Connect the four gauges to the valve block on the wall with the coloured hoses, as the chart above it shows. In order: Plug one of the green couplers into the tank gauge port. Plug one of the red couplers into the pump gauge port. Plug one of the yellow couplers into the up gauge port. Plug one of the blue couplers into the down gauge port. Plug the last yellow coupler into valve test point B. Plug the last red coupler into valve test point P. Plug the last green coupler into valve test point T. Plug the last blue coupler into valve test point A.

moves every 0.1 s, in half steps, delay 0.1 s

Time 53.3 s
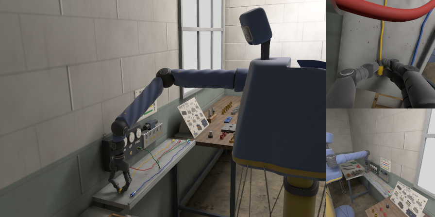C514 R432707624499600500597501476007t500484675i515511677m485515677e501561686

R527430490498518523500
R529428491495528532500
R527432497492536535500
R527438503488540534500
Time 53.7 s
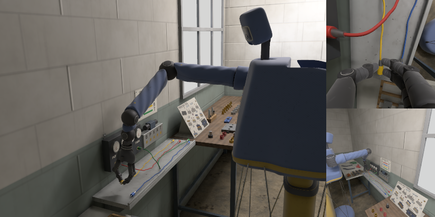C514 R437692622477597499588520457007t500484675i515511677m485515677e507552701

R526446509486542533500
R527456520484542533500e534494565
R530462530484542533500
R530468540482540532500
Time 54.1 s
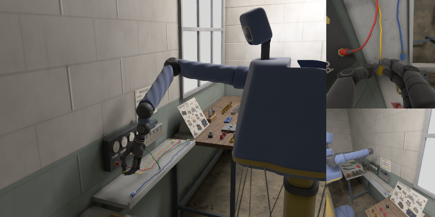C514 R442681627453589499563532429007t500484675i515511677m485515677e514550716

R529476549479540529500
R531482558477544522500
R530488564478548513500e536522555
R525492566476548507500e532516547
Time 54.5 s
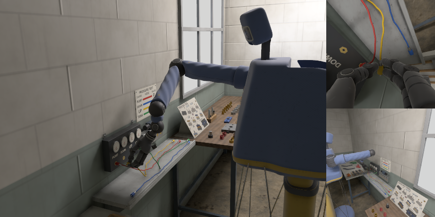C514 R448677640440580503531527409007t500484675i515511677m485515677e523554730

R523494567477550500500e536508547
R525496568476548489500e532506541
R523496567478548484500e533504539
R520496569480548480500e530500534
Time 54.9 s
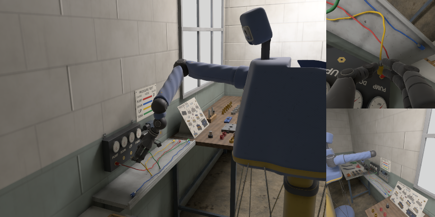C514 R453677655447584510496509400007t500484675i515511677m485515677e530555739

R518498568480548480500e529500532
R516500569482546479500e529504532
R513500572483544477500e528504529
R500510566487534476500
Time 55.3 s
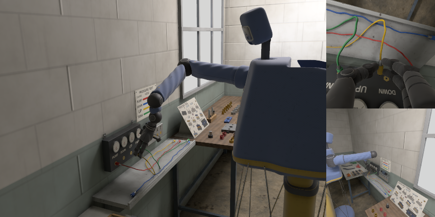C514 R457677671465593512463498407007t500484675i515511677m485515677e537555746

R487518559493524478500
R478520539496512486500
R476518519498504493500
R485510505
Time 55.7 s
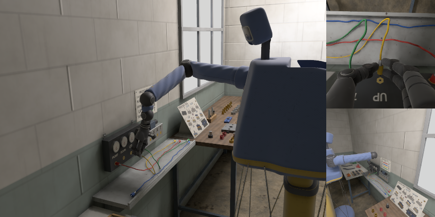C514 R453682681477597511453499412007t500484675i515511677m485515677e537558747

hold
hold
hold
R489494502
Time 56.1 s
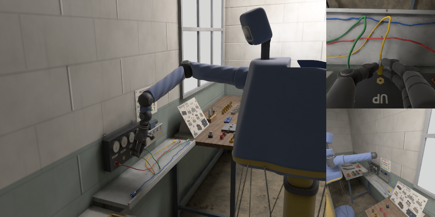C514 R452682681477597511453499412007t500484675i515511677m485515677e537558747

R476494507502498501500
R477494505
R486496504500498500500
R492496504
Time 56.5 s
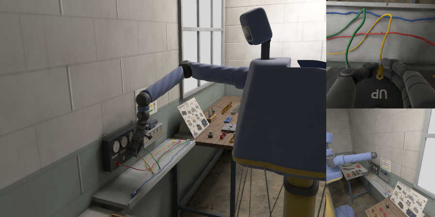C514 R448682683477597511454499411007t500484675i515511677m485515677e536558746

R492496504
R490494505e497498497
R487494506e494496494
R483494505
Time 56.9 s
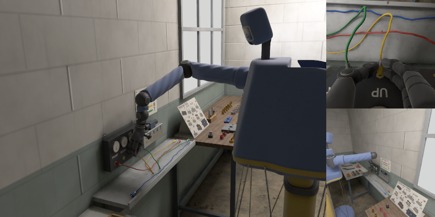C514 R447682683477597511454499411007t500484675i515511677m485515677e536558745

R481492506
hold
hold
hold
R490494503
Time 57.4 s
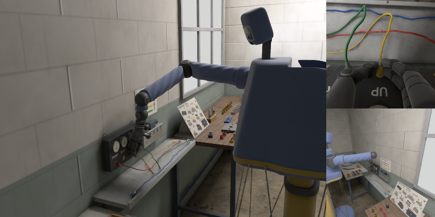C514 R447682683478597511454499411007t500484675i515511677m485515677e535558745

R496494501t500529484
R498494499t500522490i500484492m500483493
R501494498t500506498i500498498m500496498
Rt500495502i500508501m500504501
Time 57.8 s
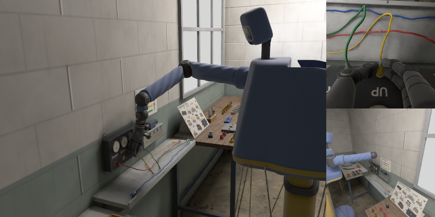C514 R447682683477597511454499411007t500484675i515511677m485515677e535558745

Rt500494502i500510501m500505501
R503496497506494506500t500494502i500510501m500505501
R508500494513486511500i500504501m500505501
R508502494514482514500t500499500i500501500m500503500
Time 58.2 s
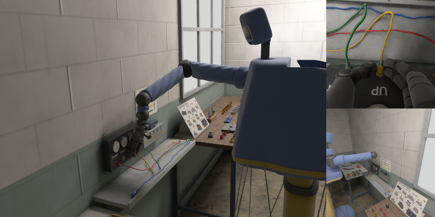C514 R447681683474596513457500410021t500478677i515522678m485520678e536557746

R508502494512484513500i500499500m500501500
R506500496507490509500m500499500
R503498497
hold
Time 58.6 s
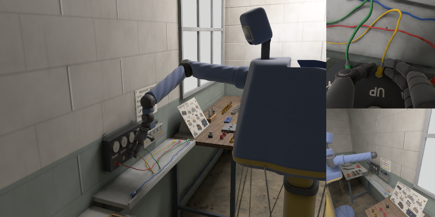C514 R448682683465592517465504406022t500477677i515521678m485522678e537557746

hold
R500498494501506498500t500505500i500496500m500495500
R500496494499510497500i500495500m500494500
Rt500505500i500495500m500494500
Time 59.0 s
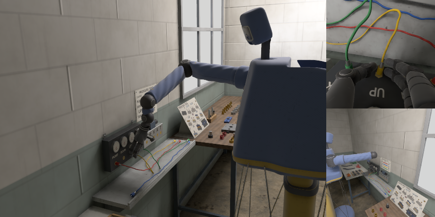C514 R448682683466593518462504408015t500481677i515518678m485518678e536557745

Rt500505500i500495500m500494500
Rt500501500i500494500m500499500
Rt500507497i500495498m500494497
Rt500520490i500486493m500483492
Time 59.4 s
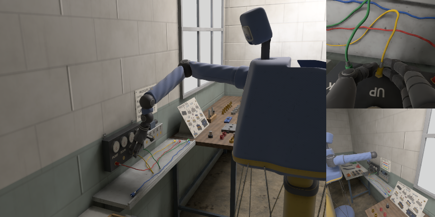C514 R448682683467593518461504408011t500482677i515515679m485516679e536557745

R501496498501500498500t500532482i500477488m500474487
R501496498498498495500t500534480i500474487m500472486
R501494498494496492500t500533481i500475488
R500492500493494489500m500473487
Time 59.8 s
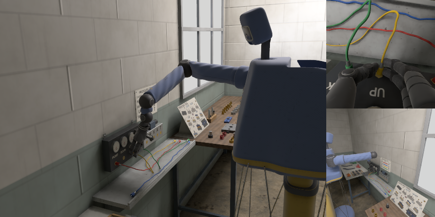C514 R448682683470594516463503407008t500484676i515514677m485515678e536557746

R500492500495494490500
R496494501496496492500e497498497
R491496501
R489496502
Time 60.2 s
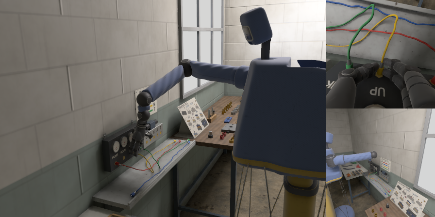C514 R448681683475596512466503406008t500485676i515514677m485515678e536556746

R485498505
R481498506
R478498507
hold
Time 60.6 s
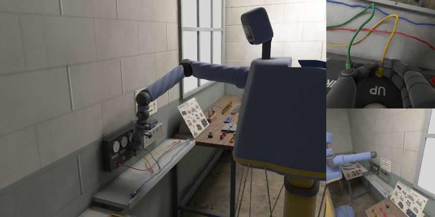C514 R446681684476596512466503406007t500485675i515514677m485515678e536556745

hold
hold
R494498500
R499498497
R501498496
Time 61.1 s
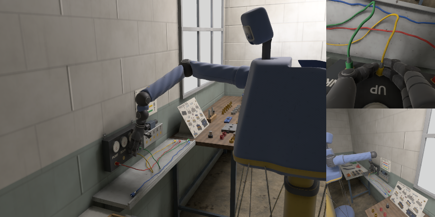C514 R447681684475596512466503406007t500485675i515514677m485515678e536556745

R505496493
hold
hold
hold
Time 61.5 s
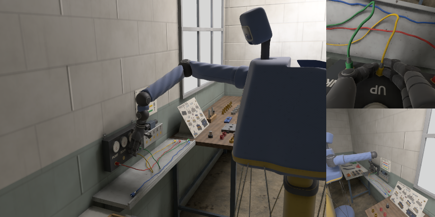C514 R447681684475596512466503406007t500485675i515514677m485515678e536556746

R504498495
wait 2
Rt500529485i500478490m500475489
R502498494t500516493i500489495m500487494
R502496494t500499499i500502499m500501499
R504492495t500494501i500507501m500505500
R509478493t500493501i500507501m500506500
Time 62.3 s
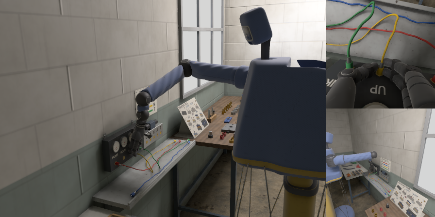C514 R447681684475596512466503406013t500481676i515517677m485517678e536556746

R517460487501500503500e509478505
R530448470504496508500t500498500i500502500m500502500e513466507
R536448451507488515500e513468507
R537468432512476521500t500501500e504484501
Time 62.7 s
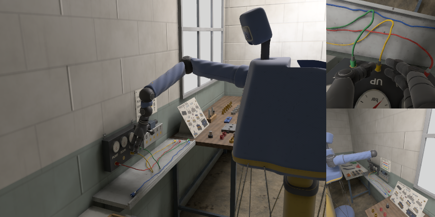C514 R452671678468594513470503405022t500477676i515521678m485521678e538549747

R534490421516464527500e494496494
R529506419520458528500e484510486
R526512420523456525500
R524516421522454521500
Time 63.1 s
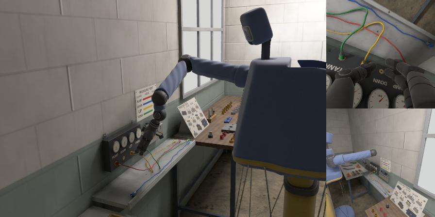C514 R458671662447584513497513401021t500478677i515521678m485521678e534549742

R521520418522452516500
R514524420522452504500e470520470
R508526418522452491500e462506457
R500526422522454480500e465498456
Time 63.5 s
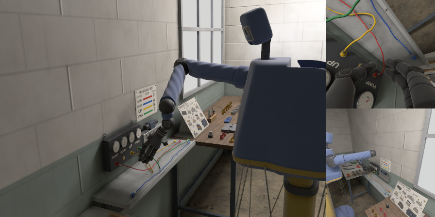C514 R461676645441580506531529409021t500478677i515521678m485521678e526552734

R495528430518456473500e465498454
R489528437516458467500
R484526443515460465500
R481530445513458462500
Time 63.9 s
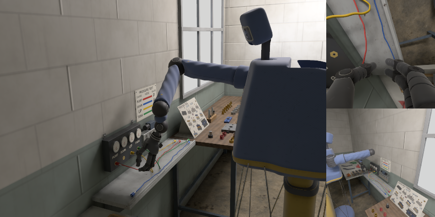C514 R459683631459591501564529429021t500478677i515521678m485521678e518551722

R477532445511458464500
R476536447509460463500e457514425
R476540449506464464500e454518414
R476546455505472468500
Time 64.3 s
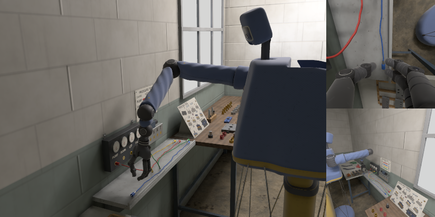C514 R454692620486599499588512454021t500478677i515521678m485521678e508554705

R478550467503480473500
R483544483502490484500
R489536496501496492500
R496518501
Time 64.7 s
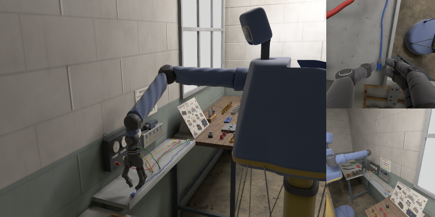C514 R451702616500600500593500463021t500478677i515521678m485521678e503561694

hold
hold
hold
R492510499502498501500
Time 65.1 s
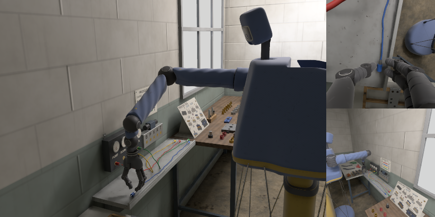C514 R451703616500600500593500463021t500478677i515521678m485521678e503561694

R485522501
R487522500
R494514500
R496508499
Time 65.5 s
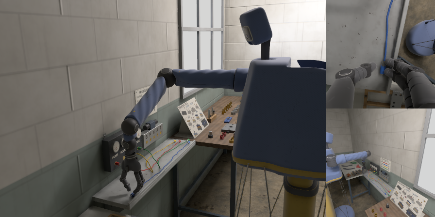C514 R448707617500600500593500463021t500478677i515521678m485521678e502565692

R496504501
R490500503m500499500
R485500505
R483498507m500499501
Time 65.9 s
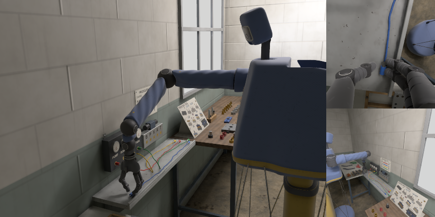C514 R446708617500600500593500464021t500478677i515521678m485521678e502565691

R483498507
R488498504
R498498499
R507494492
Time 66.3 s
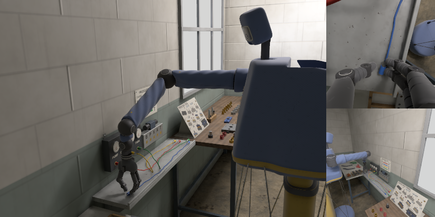C514 R443708619500600500593500464021t500478677i515521678m485520679e502566691

R514492486
R517490483500498500500e498494493
R516490484
R510492491
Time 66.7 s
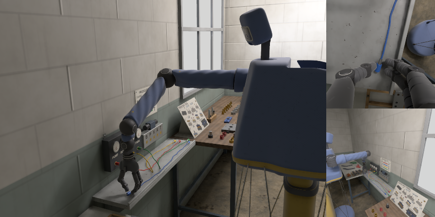C514 R446707616500600500593500464021t500478677i515521678m485520679e502564690

hold
R501498498
hold
R501496498
R501484498
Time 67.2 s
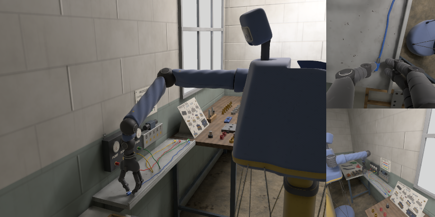C514 R446706616500600500593500464021t500478677i515521678m485520679e502564690

R502474501
R504480508
R505492515
hold
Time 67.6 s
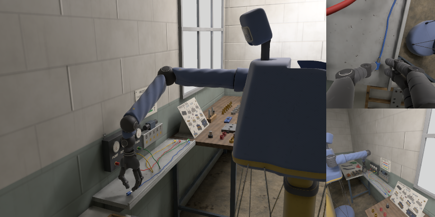C514 R447703618500600500593500464021t500478677i515521678m485520679e503561693

hold
hold
R499504502500506500500
R499508504500512500500
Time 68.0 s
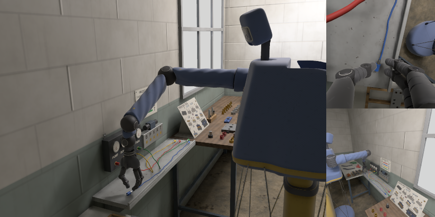C514 R446703619500600500593500463021t500478677i515521678m485520679e503562693

R498510506500516500500
R498510506500516500500
R499512504500516500500
R498514499500512500500
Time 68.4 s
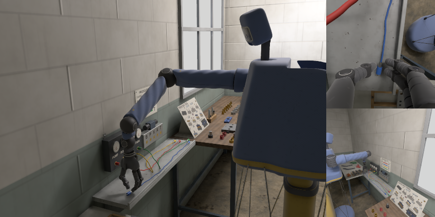C514 R446706620500600500588500452021t500478677i515521678m485520679e503565694

R496516494
R493516489
R494512487
R495508490t500504500i500496500m500495499
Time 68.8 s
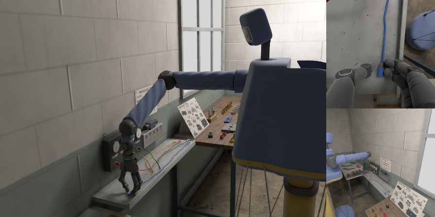C514 R445710619501600500587499450021t500478677i515521678m485520679e502569692

R498504493t500505500m500494499
R501504496t500505500i500495500
Rt500505500i500495500m500495500
R503506497500500500500t500500499i500495500m500501500
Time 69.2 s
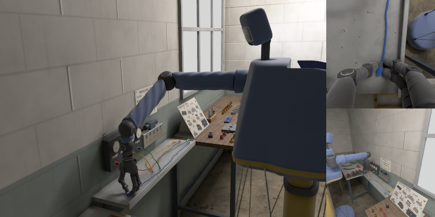C514 R444710618500600500587500450012t500482677i515516678m485515678e502569692

Rt500499500i500495500m500501500
Rt500513495i500491496m500490496
R503504497t500526488i500483492m500480492
Rt500535481i500476487m500473487
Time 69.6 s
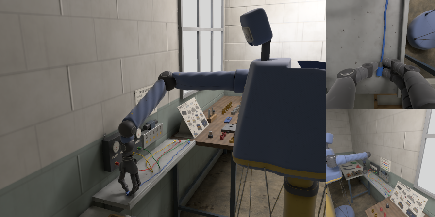C514 R444710618500600500587500450008t500483676i515513677m485514678e502569692

hold
Rt500532482
Ri500477488
hold
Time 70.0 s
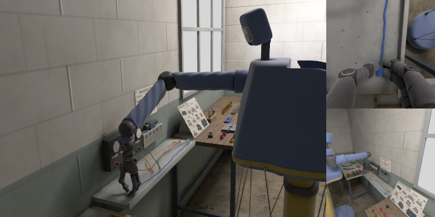C514 R444710618500600500586500450006t500485675i515512677m485514677e502569692

hold
Rt500529485i500479490m500476489
R503502497t500515493i500491495m500488495
Rt500499500i500504500m500501500
R503500497t500493501i500508501m500506501
Rt500493501i500508501m500507501
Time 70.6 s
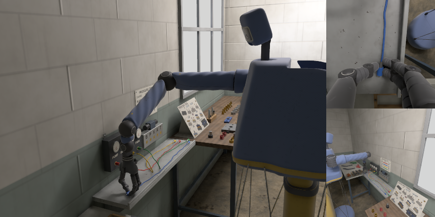C514 R444710618500600500587500450010t500483676i515515677m485516678e502569692

R503498497t500494501m500506501
Rt500495501m500506501
Ri500501500
hold
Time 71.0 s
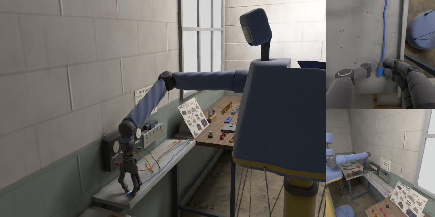C514 R444710618500600500587500450022t500477676i515521678m485521678e502569692

Rt500499500m500501500
R501498496t500506499i500496499m500495499
R498498493t500511496i500492497m500491497
R497498490t500515494i500490496m500488496
R499500491t500497501i500503501m500503501
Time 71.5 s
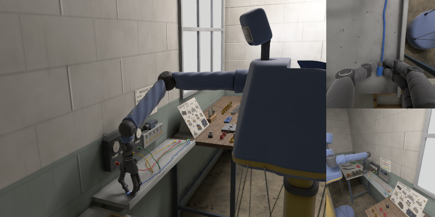C514 R444710618500600500587500450014t500481675i515518677m485518677e502569692

Rt500499501i500501501m500500501
R501502498t500512496i500491498m500490497
R501502498t500526487i500480492m500479491
Rt500528485i500478490m500476489
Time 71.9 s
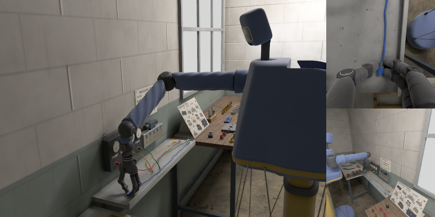C514 R444710617500600500587500450010t500484675i515516676m485516677e502569691

Rt500528485i500477490m500476489
hold
hold
hold
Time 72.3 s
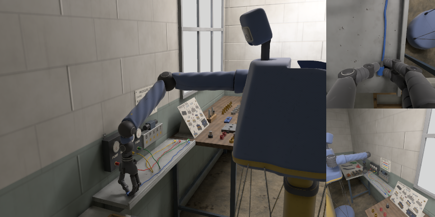C514 R444710617500600500587500450007t500486674i515515676m485516677e502570691

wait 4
R501482498e499486497
R503460499501502504500
R503440499499510515500
R504434499498518525500
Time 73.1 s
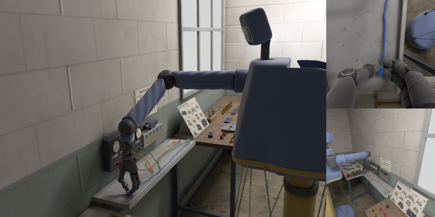C514 R444705617497600500586502449007t500486674i515515677m485516677e503564694

R506432502495526532500
R508434503492534535500
R508440507489538536500e528482559
R507444511487538536500e527486554
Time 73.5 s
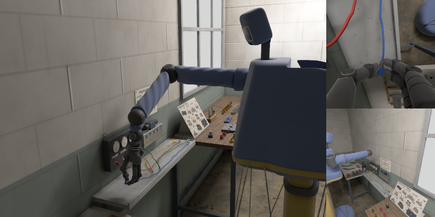C514 R444692618477597499573516434007t500486674i515515677m485516677e508559704

R508448520485540535500e531494558
R510456531484540533500e534502561
R513464547482542526500e532508558
R515470558481546517500e536510560
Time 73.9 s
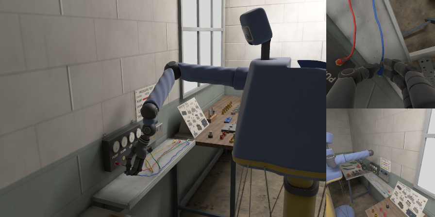C514 R445680624450587500540523411006t500486674i515515677m485516677e516556719

R515480567481548506500e533508552
R513488572482550496500e528504542
R511494572483550488500e524502534
R509498569485548482500
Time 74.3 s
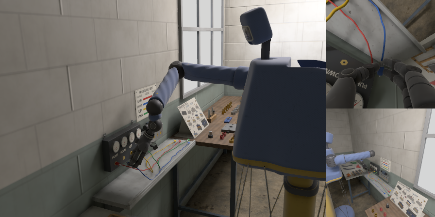C514 R448677639449586506505510401006t500486674i515515677m485516677e522557729

R507498570487546478500
R502502566487544476500
R489512562492536476500
R476520551495524479500
